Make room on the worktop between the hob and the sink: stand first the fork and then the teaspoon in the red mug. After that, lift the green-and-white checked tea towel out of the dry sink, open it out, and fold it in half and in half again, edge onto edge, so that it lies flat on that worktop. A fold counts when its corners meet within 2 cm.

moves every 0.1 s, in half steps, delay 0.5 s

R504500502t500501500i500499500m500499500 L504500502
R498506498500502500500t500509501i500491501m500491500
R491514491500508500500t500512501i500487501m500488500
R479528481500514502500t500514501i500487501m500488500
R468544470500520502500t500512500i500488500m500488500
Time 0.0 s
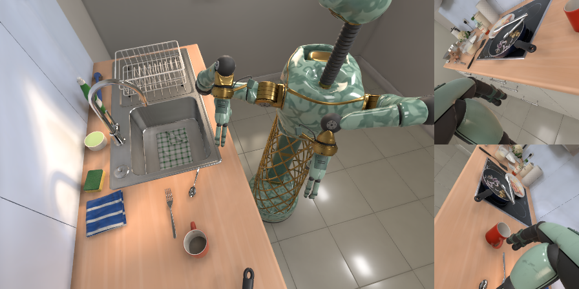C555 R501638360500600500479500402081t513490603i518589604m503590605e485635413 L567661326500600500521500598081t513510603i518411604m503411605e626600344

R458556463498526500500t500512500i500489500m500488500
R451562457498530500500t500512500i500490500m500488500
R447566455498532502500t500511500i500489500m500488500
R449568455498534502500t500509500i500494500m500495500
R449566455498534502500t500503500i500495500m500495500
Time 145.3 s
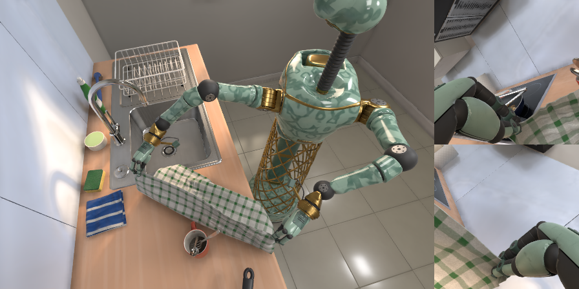C555 R423677344466581453459442429000t514535606i518544606m502540605e489623395 L538677288448581473542552575000t513466605i517460605m503464605e623635328

R522552537488498499500 L520552537486500505500e500560504
R518550531490498499500 L518552533486500503500e492556508
R516546527492500500500 L514548529488500503500
R515536521494500500500 L513540521492500502500
R511524515494500500500 L509528515
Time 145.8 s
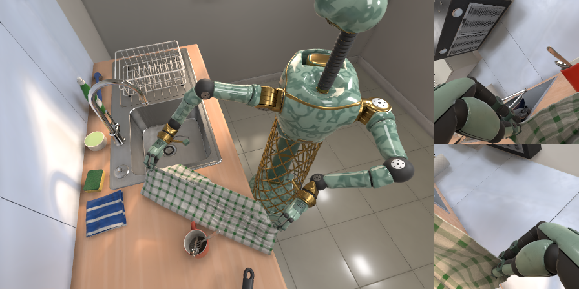C555 R429690356465574443460433438000t514535606i518544606m502540605e485632404 L544690300445573461540565565000t513466605i517460605m503464605e627649327

R508512508 L506514506498500500500
hold
hold
hold
hold
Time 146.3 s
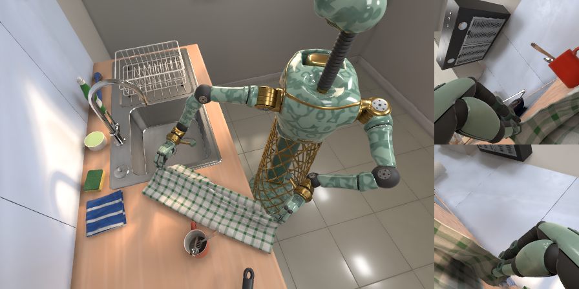C555 R433702363466569436460428443000t514535606i518544606m502540605e484645411 L547702307443567453537572558000t513466605i517460605m503464605e626660329

R504496502
R504494502
R504494500
hold
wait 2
R504486500 L502490502
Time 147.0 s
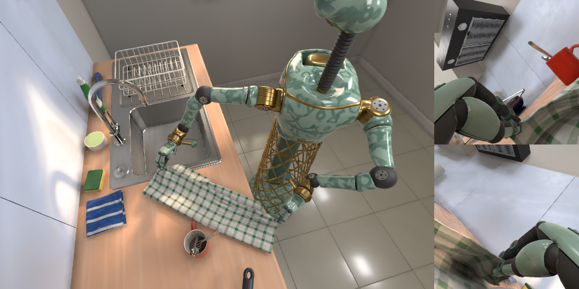C555 R433703364466569436460428444000t514535606i518544606m502540605e484645411 L547703308443567453537573558000t513466605i517460605m503464605e626661329

R502474500502500500500 L500478500502500500500
R502464498506502500500 L500464498
R500452496508502500500 L498452498504498498500
R498438494508504498500 L496440496506498496500
R498430494508504498500 L496432494506498496500
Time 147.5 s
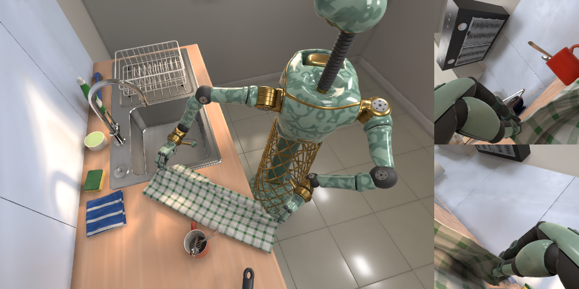C555 R433702363466569436460428444000t514535606i518544606m502540605e484644411 L547702308443567453538573558000t513466605i517460605m503464605e626660329

R496424496510504499500 L496426494506496498500e500450496
R496420496510504499500 L494422496506496498500
R496420496510504499500 L492422498506498496500
R494422496510506499500 L492422500506498496500
R494422500510506499500 L494420502506496498500
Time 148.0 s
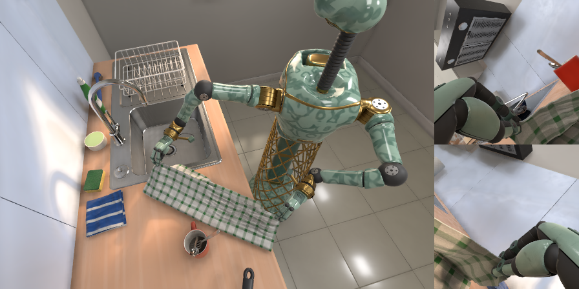C555 R431688362465574442458432440000t514535606i518544606m502540605e486628402 L546688306445571456538569562000t513466605i517460605m503464605e627648327

R494422502510504499500 L494422508506496498500e495448514
R492422506510504499500 L493424514506496498500e493452516
R491422511510504499500 L493424518508498496500e491450519
R491424517510504499500 L493424524508498496500
R489428521510504499500 L494428530506496498500
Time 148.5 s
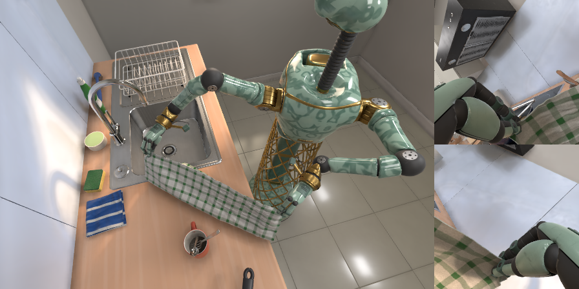C555 R429666361464580452453440435000t514535606i518544606m502540605e496612395 L543667305448575459538563567000t513466605i517460605m503464605e628632328

R488432525510504501500 L494432536506496498500
R488434527508504500500 L491434542506498496500
R490436529508504498500 L493438544506498496500
R490440529508504498500 L495442542506498498500
R492448526506504500500 L496450536504498498500e483482519
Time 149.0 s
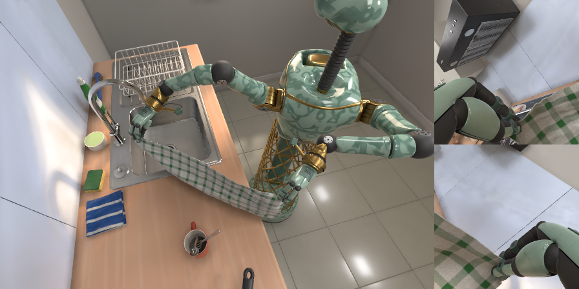C555 R426646364464585462450448431000t514535606i518544606m502540605e502605392 L541646310452579462538557573000t513466605i517460605m503464605e626617335

R495458520506502500500 L498458530504498498500
R497470514504502500500 L499470522
R499480512502502500500 L501480516
R502488508 L504490508
hold
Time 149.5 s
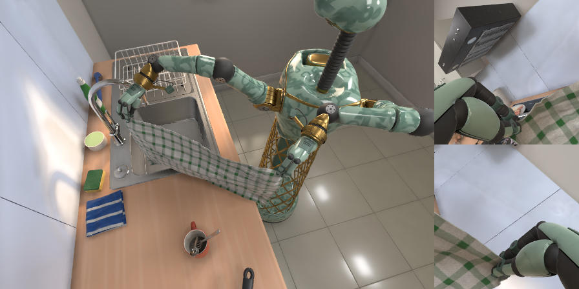C555 R422629372464588470447454429000t514536606i518544606m502540605e501605395 L538629322455583466538552577000t513466605i517460605m503464605e623607342

hold
L504500502502500500500
hold
hold
hold
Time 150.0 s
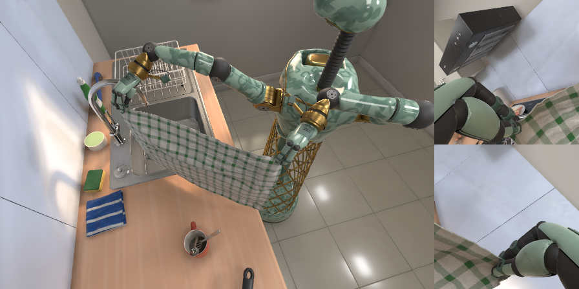C555 R420624374464589472446456428000t514536606i518544606m502540605e499607398 L537625325455583467538551577000t513466605i517460605m503464605e622605345

hold
R506502502
R508504502
hold
hold
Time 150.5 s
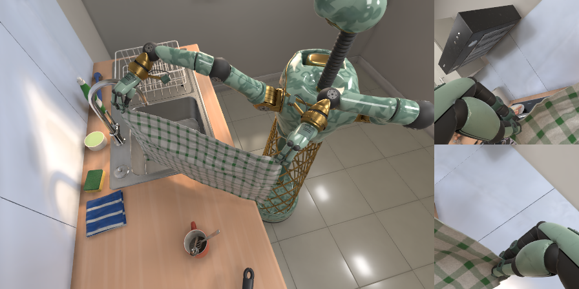C555 R420624374464589472446456428000t514536606i518544606m502540605e499607398 L537625325455584468538550578000t513466605i517460605m503464605e622605345

hold
R504500502
hold
hold
hold
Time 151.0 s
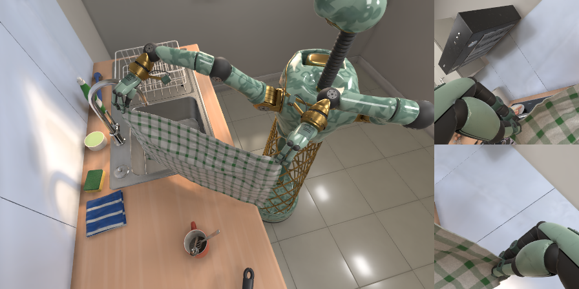C555 R421624374464589472446456428000t514536606i518544606m502540605e500606397 L537625325455584468538550578000t513466605i517460605m503464605e622605345

hold
hold
hold
hold
hold
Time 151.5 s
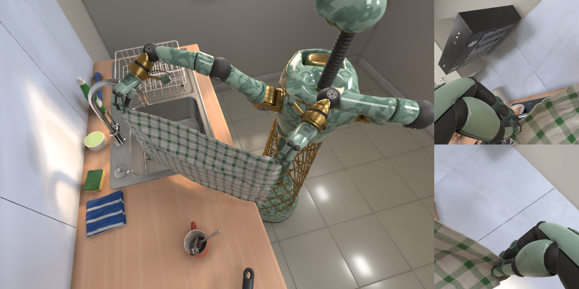C555 R420624374464589472446456428000t514536606i518544606m502540605e500606398 L537625325455584468538550578000t513466605i517460605m503464605e622605345

hold
hold
R504510496 L502510496
R501522490498502502500e495508482 L499520488500502502500
R497534482496502504500 L495534480
